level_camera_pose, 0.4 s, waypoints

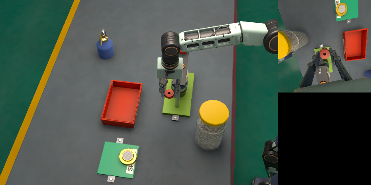R 76 1188 872, 1 100 0, -100 1 7, 37. Camera 1416, -3 80 59, 100 4 0
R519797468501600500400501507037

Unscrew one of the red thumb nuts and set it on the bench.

R514818460501600499440501580000
